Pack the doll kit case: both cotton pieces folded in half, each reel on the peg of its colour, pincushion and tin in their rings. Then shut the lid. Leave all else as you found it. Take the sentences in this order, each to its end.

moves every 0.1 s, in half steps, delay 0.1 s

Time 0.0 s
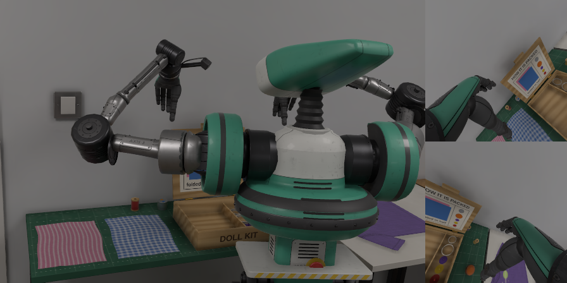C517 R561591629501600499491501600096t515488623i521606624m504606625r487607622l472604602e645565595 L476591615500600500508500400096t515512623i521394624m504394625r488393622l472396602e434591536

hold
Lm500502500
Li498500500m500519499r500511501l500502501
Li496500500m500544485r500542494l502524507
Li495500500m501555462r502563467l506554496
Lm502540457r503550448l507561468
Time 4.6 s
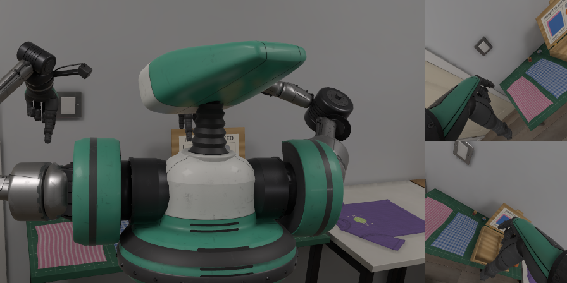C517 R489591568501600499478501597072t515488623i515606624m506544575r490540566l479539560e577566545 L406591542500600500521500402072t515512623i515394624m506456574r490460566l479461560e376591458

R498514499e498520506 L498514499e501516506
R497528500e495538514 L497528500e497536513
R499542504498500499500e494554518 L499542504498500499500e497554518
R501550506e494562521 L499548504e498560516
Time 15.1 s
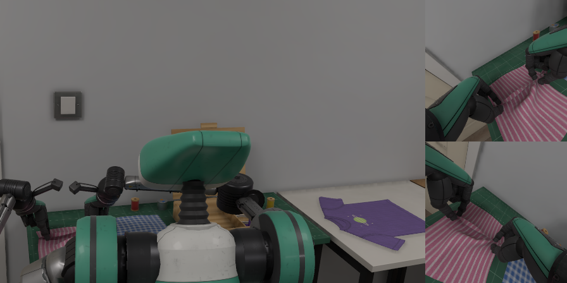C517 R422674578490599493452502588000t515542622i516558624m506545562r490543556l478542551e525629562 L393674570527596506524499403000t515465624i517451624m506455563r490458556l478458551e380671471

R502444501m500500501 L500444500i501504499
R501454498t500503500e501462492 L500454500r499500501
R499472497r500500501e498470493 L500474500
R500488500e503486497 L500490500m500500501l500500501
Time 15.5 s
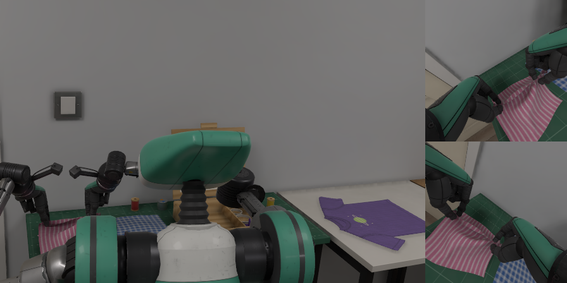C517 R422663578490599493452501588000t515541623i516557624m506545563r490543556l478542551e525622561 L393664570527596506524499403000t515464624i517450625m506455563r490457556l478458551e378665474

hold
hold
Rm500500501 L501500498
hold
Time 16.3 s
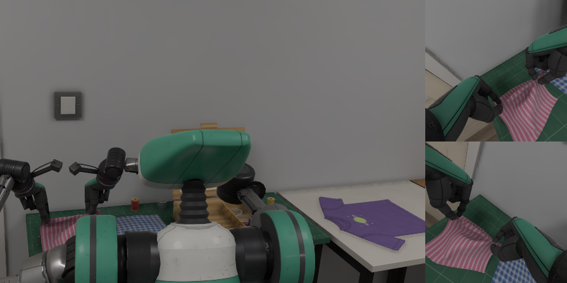C517 R422663578491599493452502588000t515541623i516557624m506545563r490543556l478542551e525622561 L393663570527596506524499403000t515464624i517450625m506455564r489457557l478458551e378665474

R519446500497500503500e521460499 L519446506
R534418501495500503500e530446497 L530418510503506503500
R546408500492502504500e540454501 L543408516503512503500
R565420502491512503500t501504498i501494498 L560420530505522504500
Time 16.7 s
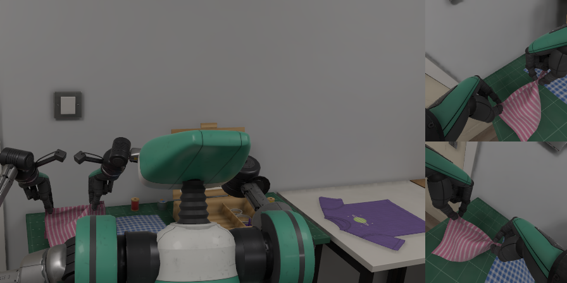C517 R427651578489599490452503588000t515541623i516557624m506545563r490543556l478542551e531614561 L398651572526596507520501402000t515464624i517450625m506455564r489457557l478458551e377659484

R578442505492522504500 L573442541505530504500
R583470504493526502500t501506498i501492498 L579468547505536504500t501492498i501506498
R582486506493528502500t501508497i501491497m500500499 L580484550507538504500t500493498i500505498
R579496503494530500500t501510497i501490497r500500499 L580494550507538504500t501492498i501506498
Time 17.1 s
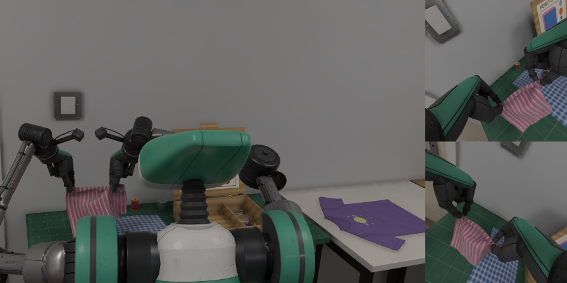C517 R443640579484598487466507594000t515541623i517557625m506545563r490543556l478542551e545610563 L413640580524597504498505400000t515464624i518450625m506455564r489457557l478458551e382656501

R577498502494530500500t502512496i502488496 L580496550508538503500
R573498503494530500500t502513495i502486495 L581496548508538503500
R572498505494530500500t502514494 L584496547508538503500i500506498
R570498504494530500500 L584496547507538504500t500492498
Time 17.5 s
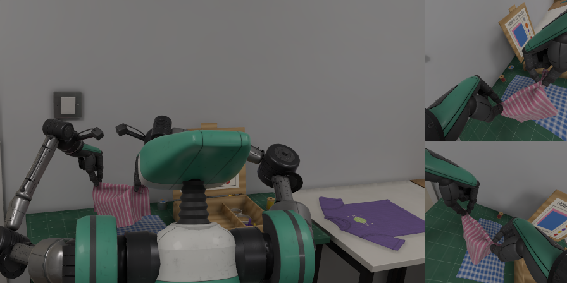C517 R459639580480597487488510599000t515541623i516556625m506545562r490543556l478542551e557609563 L430640591522597502470509405000t515464624i518450625m506455564r489457557l478458551e391655515

R568498506494530500500 L586498545507538504500t501490497i501508497
R566498505496528501500t502514495 L587496543508538503500t501488496i502510496m500500499r500500499
R565498507496528501500 L589496544508538501500t501486495i502512495
R563498508494530500500t502509497i502491497 L589496542510538501500t501485495i502513495l501500499
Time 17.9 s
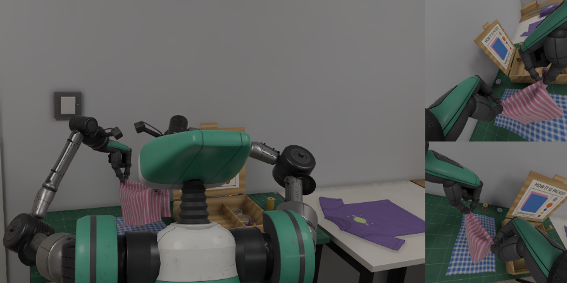C517 R471639581477597488506513599000t515541623i516556625m506545562r490543556l478542551e564609562 L446639599520598500447511416000t515464624i517450625m506455563r489457557l478458551e399653525

R561498507494530500500t501508497i501492497 L590498540509536503500t502483494i503515494
R558498509496528501500t501505498i501494498 L591496538510536501500t501482494i503516493
R558498509496528501500m500500501 L591496536510538501500t501481493
R558498511494528498500e536496487 L591498536512536502500t501480493i503516493
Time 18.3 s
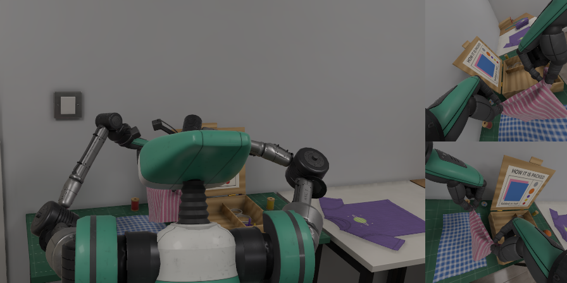C517 R486638583473596491530517594000t515541623i516556625m506545562r490543556l478542551e575610560 L468638609519598501423515438000t516464625i517451625m506455563r490457556l478458551e416647537

R556502514494526498500r500500501e535488482 L590504534513534500500
R554516516496520499500t501506499e540494482 L583516529511528499500
R550532514496512501500e541506484 L572530526511520499500
R547554516496504499500 L558554523509510499500i503517493
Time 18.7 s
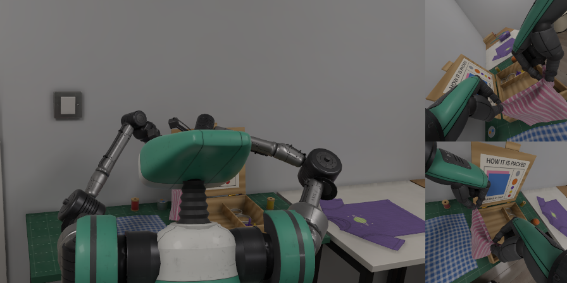C517 R496639586472596492544520587000t515540623i516556625m506544563r490543556l478542551e581609557 L484640615519598504412519457000t516464625i517451625m506455563r490457556l478458551e427642541

R542564518496498499500 L546564521509504499500
R541564516496496499500 L541566518506500500500t500484495i502512495
R542560514498496499500 L541560516506498500500t500487497i501508497
R542554514 L541554518
